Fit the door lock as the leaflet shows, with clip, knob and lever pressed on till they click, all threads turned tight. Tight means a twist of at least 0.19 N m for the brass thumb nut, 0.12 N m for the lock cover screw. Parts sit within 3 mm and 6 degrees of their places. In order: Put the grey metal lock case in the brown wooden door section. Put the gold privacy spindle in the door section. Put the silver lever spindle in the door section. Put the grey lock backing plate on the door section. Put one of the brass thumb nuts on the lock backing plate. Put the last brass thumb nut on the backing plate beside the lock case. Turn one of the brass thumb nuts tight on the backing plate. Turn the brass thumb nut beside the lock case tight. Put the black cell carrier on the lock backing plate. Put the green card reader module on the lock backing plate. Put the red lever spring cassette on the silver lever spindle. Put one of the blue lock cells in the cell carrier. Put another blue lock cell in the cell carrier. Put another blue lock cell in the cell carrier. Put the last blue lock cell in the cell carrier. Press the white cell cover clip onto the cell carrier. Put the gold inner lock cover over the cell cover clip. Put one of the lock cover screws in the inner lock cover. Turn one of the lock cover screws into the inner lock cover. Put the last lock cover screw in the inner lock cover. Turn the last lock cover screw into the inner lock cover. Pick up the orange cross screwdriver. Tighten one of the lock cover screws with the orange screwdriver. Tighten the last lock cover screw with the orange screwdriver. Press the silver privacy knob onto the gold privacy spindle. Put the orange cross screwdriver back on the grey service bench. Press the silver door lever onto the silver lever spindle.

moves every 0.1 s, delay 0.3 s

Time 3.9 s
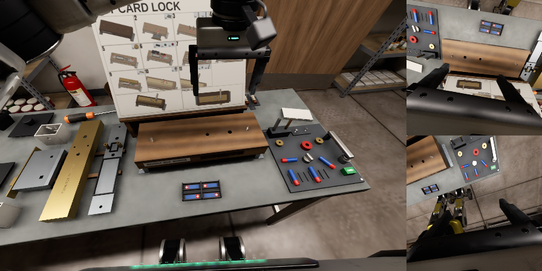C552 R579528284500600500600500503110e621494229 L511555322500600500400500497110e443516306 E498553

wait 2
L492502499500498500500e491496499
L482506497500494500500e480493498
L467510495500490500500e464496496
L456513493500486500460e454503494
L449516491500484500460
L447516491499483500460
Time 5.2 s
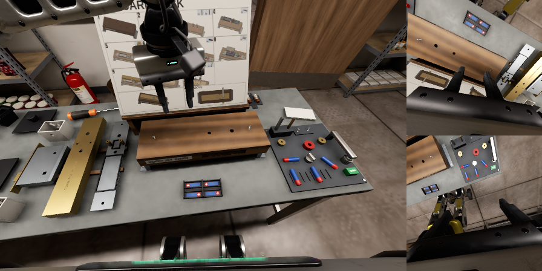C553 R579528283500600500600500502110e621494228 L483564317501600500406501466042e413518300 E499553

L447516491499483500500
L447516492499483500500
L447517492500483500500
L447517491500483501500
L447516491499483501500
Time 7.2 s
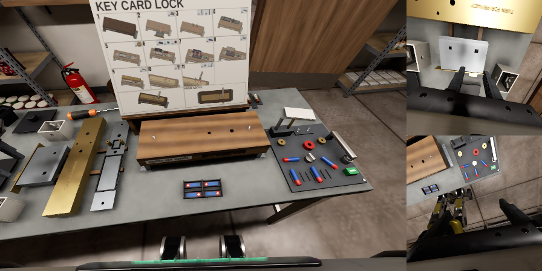C553 R579528283500600500600500502110e621494228 L369600298501600500505500400042e370528228 E499553

hold
hold
hold
L500500501
R501500500500501500500
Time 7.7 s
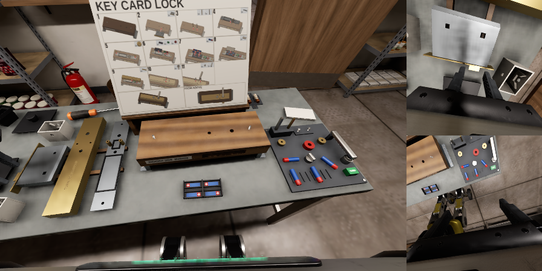C553 R579528283500600500600500502110e621494228 L362608297500600500513500401042e369529229 E499553

R503501502500503501500
R505503504501507502500
R508506506502511504500
R510508507502514505500
R512510509501516506500
R513513511500519506500
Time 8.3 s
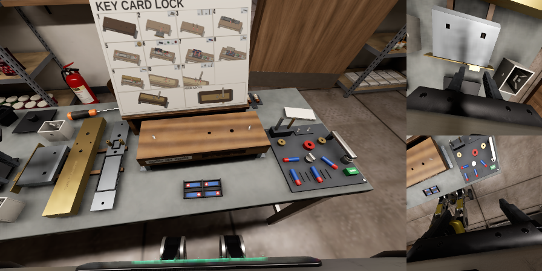C553 R580529284499600500600501497110e621495228 L362608297500600500513500401042e369529229 E499553

R513516513500521507500
R513519515499522507500e509528506
R511522517498523508500e509531510
R508525520496524507500e508531514 L500500500
R504527521495523506500e506529518
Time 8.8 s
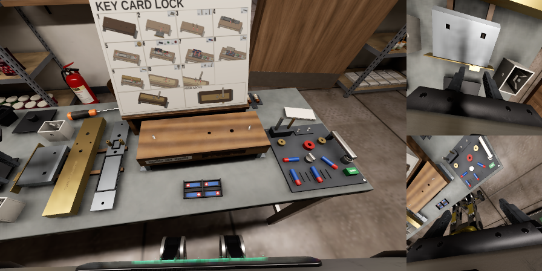C553 R587535289488599504593513466110e626506228 L362608297500600500513500401042e369529229 E499553

R500529522494522505500e505529521
R496529524494521504500e502526525
R492529525494520502500e499523528
R489528525493519500500e497519530 Le500500500
R487525525494518498500e496515532
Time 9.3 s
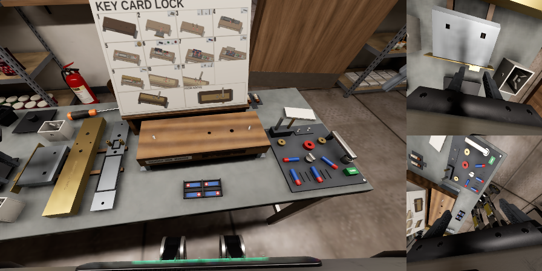C553 R590549300477597504568519429110e629522236 L362608297500600500513500401042e369529229 E499553

R486522525495516496500e494510532
R486520523495515494500e493507531
R486518521496514493500e492502529
R487515519498512492500e492499527 Le499498500
R489512517499510492500e491497524
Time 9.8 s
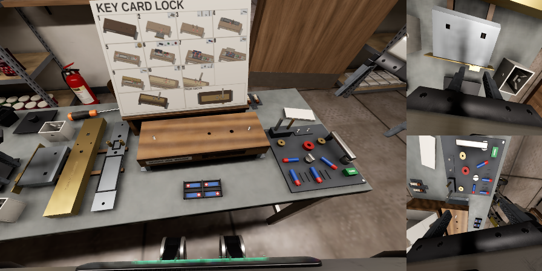C553 R584564313479598500540509409110e627532252 L362609297500600500513500401042e369530229 E499553

R492510514500509493500e492498519
R494507512500508493500e494496515
R495504510501506494500e494495513
R496503508501504495500e496496509
R498502505501503497500
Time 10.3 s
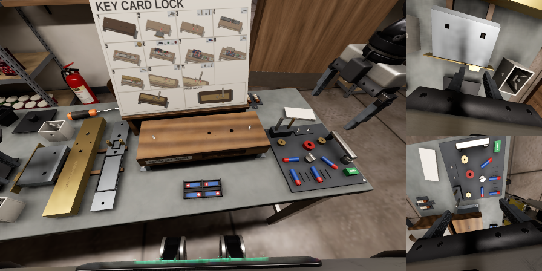C553 R578571323493600499520500402110e623532266 L362608297500600500513500401042e370530229 E499553

R499501502
hold
hold
R500505504 L499506500
R500512509 L497513499
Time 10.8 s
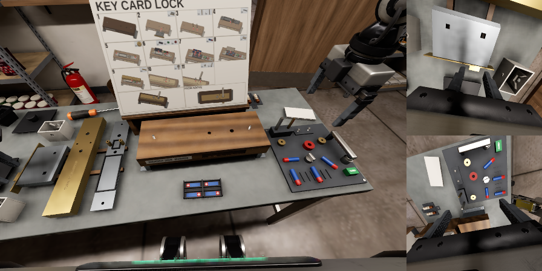C553 R576572327500600500512500401110e620530271 L362608297500600500513500401042e369530229 E499553

R499523517 L497517499
R498531523499500500460 L499518500
R498535527500500500460 L502514501
R498535526500500500460 L503509501
R499528517501500500460 L502504500
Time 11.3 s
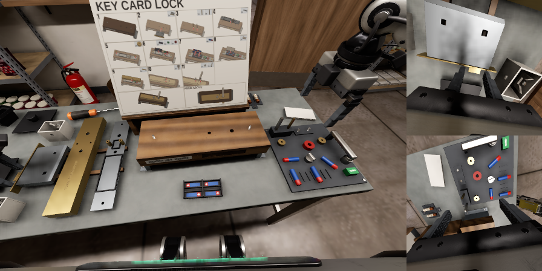C553 R576579332500600500513500401110e619532273 L361613297500600500513499401042e369530231 E499553

R499518508501500500463
R500508503
R500503501
hold
L500500500500500500460
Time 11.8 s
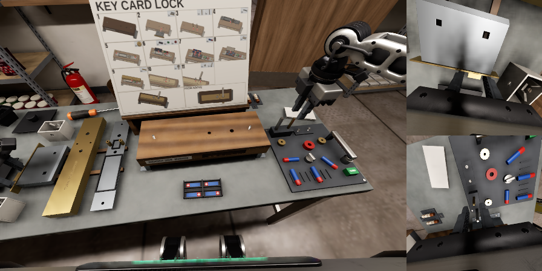C553 R575593341500600500512500401024e614537280 L362617297500600500513500401042e369530233 E499553

L500500500500500500460
L500500500500500500470
hold
hold
hold
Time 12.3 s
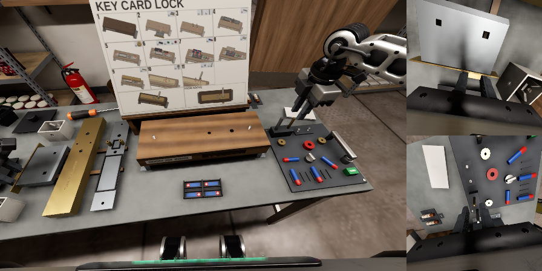C553 R575594341500600500512500401024e614538280 L362617297500600500513500401026e369530233 E499553

R500505500 L500492500
R500510499 L500481500
R500514499 L502464501
R500515500 L507453500501498500500
R500515500 L525462498501493499500
R500512500 L544478495501488499500
R500507500 L554489494501486499500
L556491494501485499500
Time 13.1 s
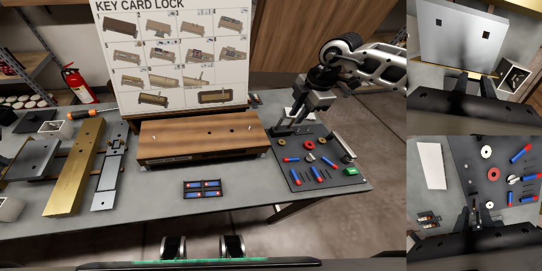C553 R575599341500600500512500401024e614539280 L363604297499600499513499401026e370529228 E499553

L556492494500485499500
R500500500500500500476 L556492493500485498500
L556492493501485498500
L555491495501485499500
L554491504501485499500
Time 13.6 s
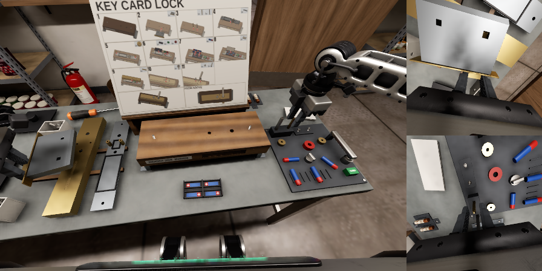C553 R575602341500600500513500401024e613541280 L386597294498600499535500406026e370529226 E499553

L553492513501484498500
L553492516501484498500
L553492516501485499500e512501556
L554492512501486499500e518500556
L555492508502487499500e523500554
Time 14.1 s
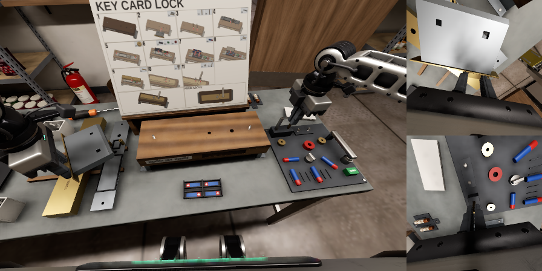C553 R575602341500600500513500401005e613541280 L418593294500600499562500422026e370530242 E499553

L555493502502488499500e527500551
L555493498501488499500
L555493493501488500500
L554494488501487500500
L553496482501487499500
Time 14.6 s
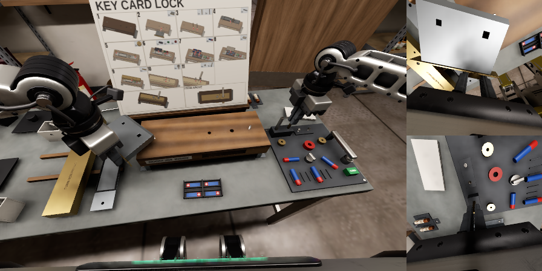C553 R575602341500600500513500401005e613540280 L447590299500600499580500440026e381531272 E499553

L551498478501486499500
L548499474501486499500
L547500471501485500500
L548502475502484500500
L550504482502484500500
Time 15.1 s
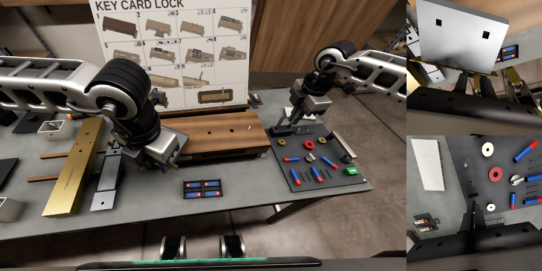C553 R575602341500600500513500401005e613540280 L476588291500600499592500461026e404532295 E499553

L552505488501484499500
L553506492501485499500
L553512494501486500500
L550518494501487500500
L541524496501488500500
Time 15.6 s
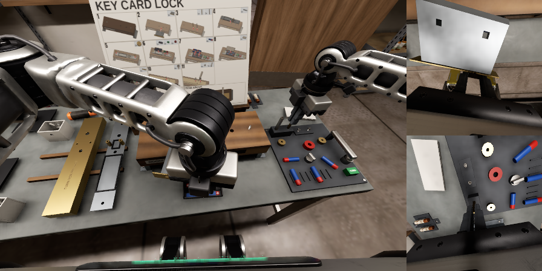C553 R575602341500600500513500401005e613540280 L502590280500600500599500489026e435536306 E499553

L530526501502491500500
L515519509502495500500
L503509515
L498502512
L498500505
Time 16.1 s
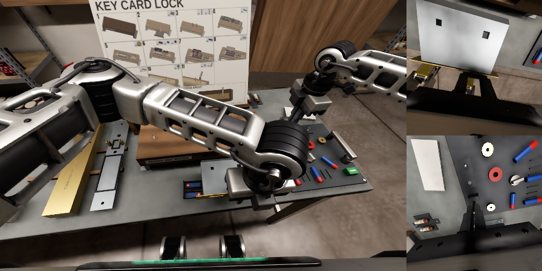C553 R575602341500600500513500401005e613540280 L526601277501600500599499511026e459543304 E499553

R501500499
hold
hold
R500500500 L499499503501500502500
L499499506
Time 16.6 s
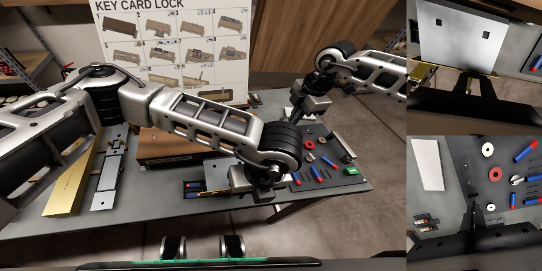C553 R575602341500600500513500401005e613540280 L527604281501600501599499513026e458544304 E499553

L499499509
L499499510502500501500
L498498511
L498498512
L498498515
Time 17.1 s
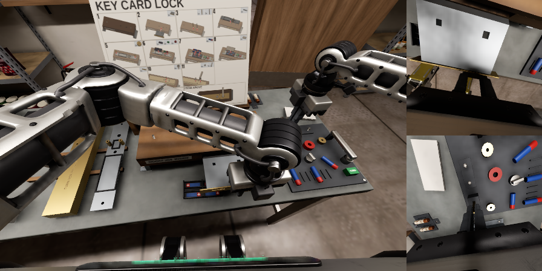C553 R575602341500600500513500401005e613540280 L527604284500600501599500512026e458544304 E499553

L497499519
L497499523
L496499526
L496499527
L496499525500500501500
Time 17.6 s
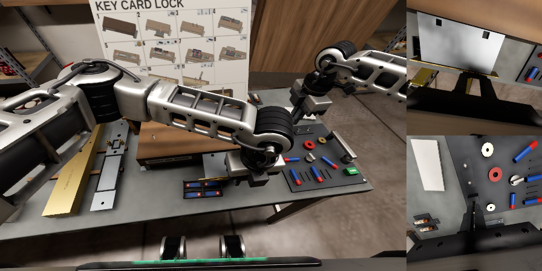C553 R575602341500600500513500401005e613540280 L526604291500600501599500512026e455543305 E499553

L497499521
L498499516
L498500512
L498500509
hold
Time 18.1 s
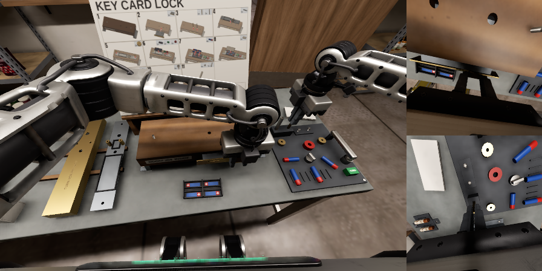C553 R575602341500600500513500401005e613540280 L524604304500600501599500512026e452542305 E499553

hold
hold
L499502501500500500510
hold
L499501501
hold
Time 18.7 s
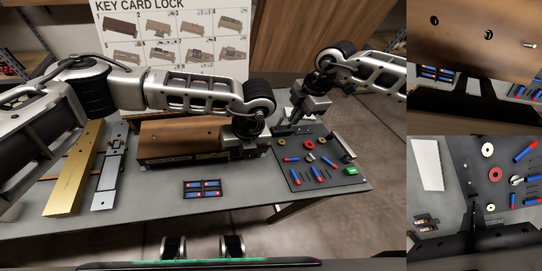C553 R575602341500600500513500401005e613540280 L524604308500600501599500512026e452542306 E499553

R500496500 L500499497
R500489500 L501495491
R500480500 L502483486
R499472500 L502467487
R494465499e500485503 L493460493
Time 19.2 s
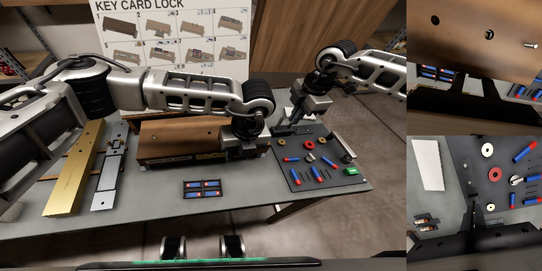C553 R575601341500600500513500401005e613540280 L523604307500600501599500513036e452542306 E499553

R487459497 L478464499
R476458495 L462474504
R466464492 L452485505
R457476490 L448493506499500500536
R452487490 L446498506
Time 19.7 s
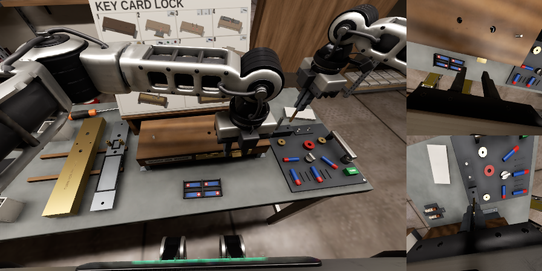C553 R571583340500600500512500401005e613534281 L518587303500600501599500513036e448534307 E499553

R448494489 L446500507e446497486
R447496488 L446500506e448497482
R447497488 L446500506e450497478
R448499489 L447501506
R448501489 L447500507
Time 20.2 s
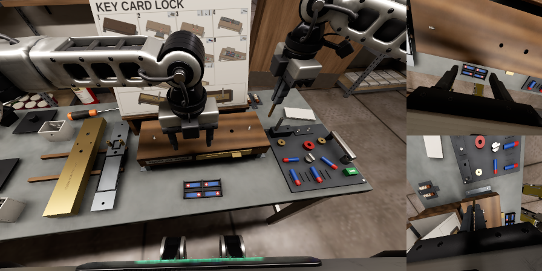C553 R547575335500600500512500401005e605532290 L490585306501600500599499513072e420533303 E499553

R448505488 L446500506
R449507488 L446500506
R450507489 L447500506
R459508491 L447502507
R474508494 L447506507
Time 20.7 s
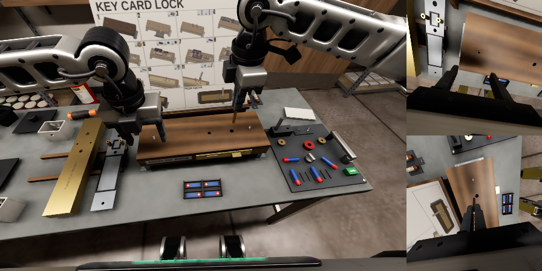C553 R519575328500600500512500401005e587532302 L461585310501600500599499513072e394531288 E499553

R487506497 L451514506
L455524505
L466533504499500500500
L481539502
L494536501e500508499
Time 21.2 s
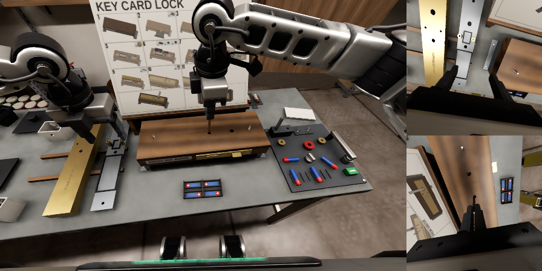C553 R503578325500600500512500401005e573533307 L434589313501600500599499512072e379532268 E499553

L499528500e502505503
R500501500 L500517500
hold
R500500500
hold
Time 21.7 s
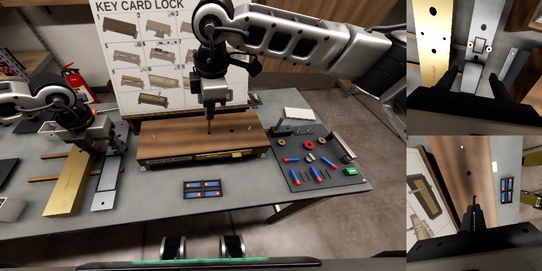C553 R504578325500600500513500401005e573533307 L426606314501600499599499512072e377536264 E499553

hold
R501502500
R501505499
R501509499
R501512499
R501513500
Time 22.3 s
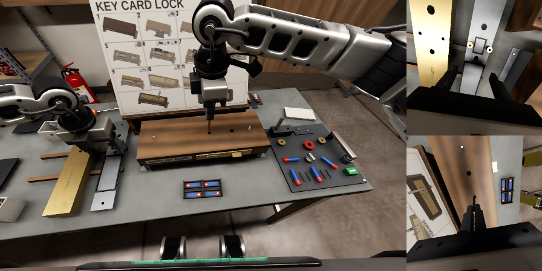C553 R504579325500600500513500401005e573534307 L426607314501600499599499512072e377536264 E499553

R500513500
R499515500
R500517500
R500515500
R500511500
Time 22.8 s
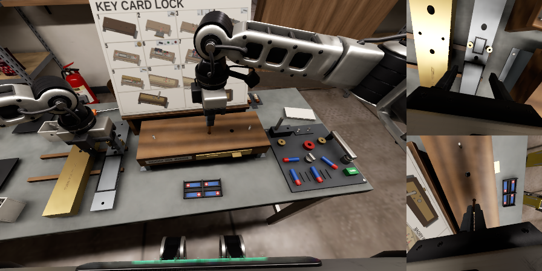C553 R504585325500600500512500401005e574537307 L426607314501600499599499512072e377536264 E499553

R500506500
R500502500
hold
hold
R500500500500500500517
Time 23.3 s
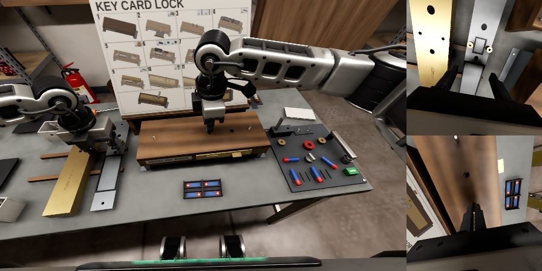C553 R504592325500600500513500401005e574540306 L426607314501600499599499512072e377536264 E499553

hold
hold
hold
R500496500
R500489500
R506483502
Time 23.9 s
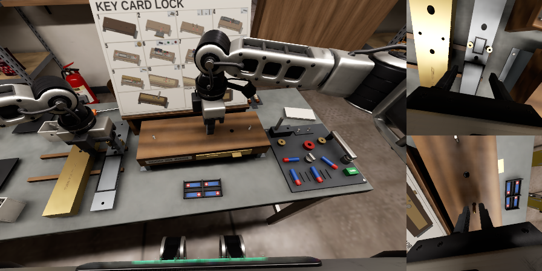C553 R504592325500600500513500401022e574540306 L426607314501600499599499512072e377536264 E499553

R517479504
R530484507
R541494510
R548503512
R550506512
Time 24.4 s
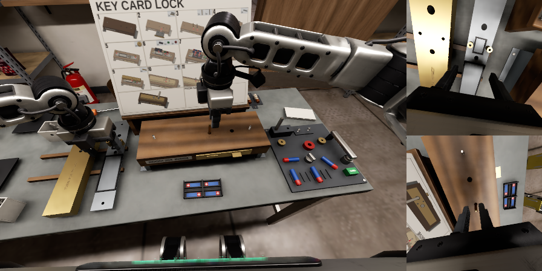C553 R509584326500600500513500401022e577537306 L426607314501600499599499512072e377536264 E499553

R549507513500500500504
R549507513
R550506512
R549506512
R548506512
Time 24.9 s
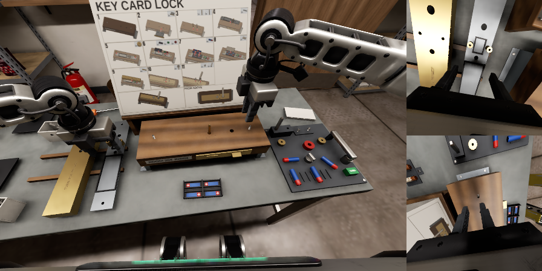C553 R534586332499600500513500401026e595536297 L426607314501600499599499512072e377536264 E499553

R547506512
R538506509
R523508506
R510508503
R504505501
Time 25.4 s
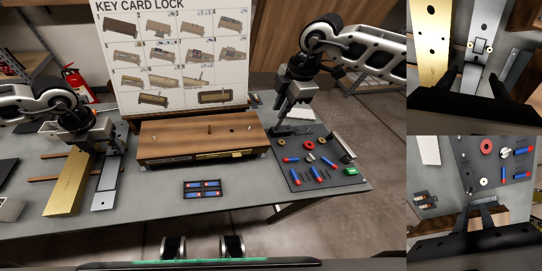C553 R560589339499600500512500401026e608537287 L426607314501600499599499512072e377536264 E499553

hold
hold
hold
R499505500
R499510500
R500515500e499501501
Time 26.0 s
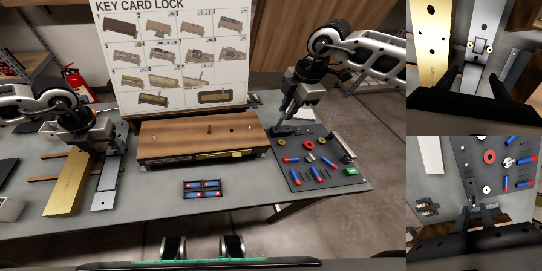C553 R564592340500600500513500401026e611537284 L426607314501600499599499513072e377536264 E499553

R500516500
R500515500
R500512499
R500507500
hold
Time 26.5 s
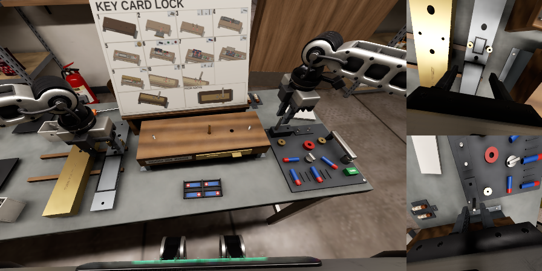C553 R564598340500600500512500401026e610538284 L426607314501600499599499512072e377536264 E499553

hold
R500500500500500500474
hold
hold
hold
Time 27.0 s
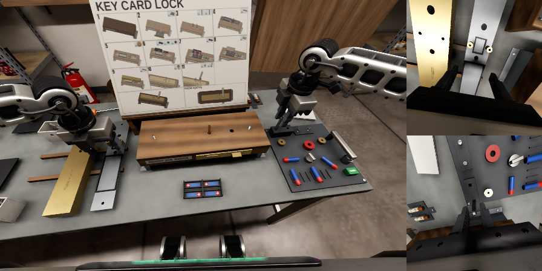C553 R564600340500600500513500401025e610539284 L426607314501600499599499512072e377536264 E499553

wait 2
R500492500 L500506502
R500483500 L500511503500500501500
R499474500 L500515502
R495469498 L499517500
R482464494 L499516499
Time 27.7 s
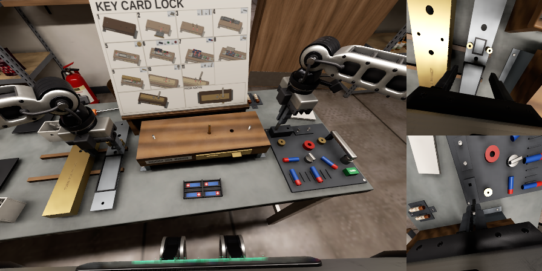C553 R564599340500600500513500401007e610539284 L426608314501600499599499513072e377537264 E499553

R469463491 L500513500
R460465488 L500508500
R456469487
R453477486
R450485485 L500500500500500500460
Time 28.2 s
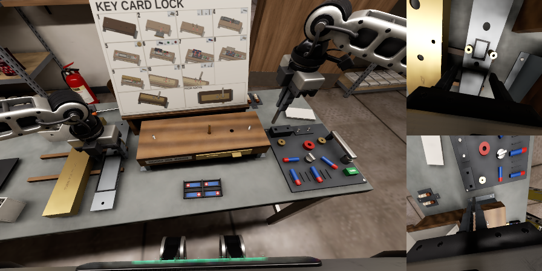C553 R557583338500600500512500401007e608534287 L426616315500600499599500513072e378540266 E499553

R449498485 L500500500500500500460
R453507486 L500500500500500500460
R466512490 L500500500500500500490
R480512494 L500500500500500500490
R492508497 L500500500500500500490
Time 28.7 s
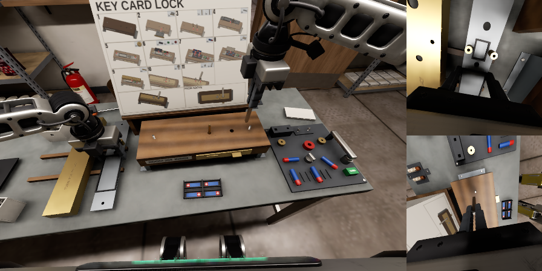C553 R532572330500600500512500401007e595530298 L426617315500600499599500513057e378540266 E499553

hold
hold
hold
hold
hold
R500503500
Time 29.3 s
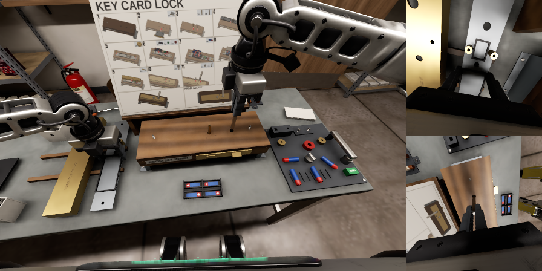C553 R521577327500600500512500401007e588532302 L426617314500600499599500512057e378540266 E499553

R500506501
R500509501
R500511500499500500500
R500512500
R500513500
R500515500
R500517500
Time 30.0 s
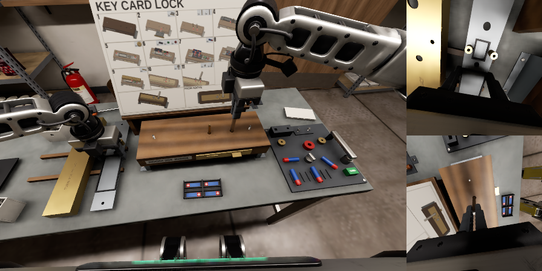C553 R521580327500600499513499401007e588534302 L426617314500600499599500512057e378540266 E499553

R500515500
R500511500
hold
hold
R500500500
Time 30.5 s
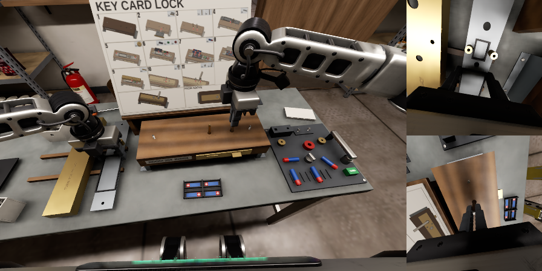C553 R521588327500600499512499401007e589538301 L426617314500600499599500513057e378540266 E499553

hold
R500500500500500500515
hold
hold
hold
R500498500 L500498500
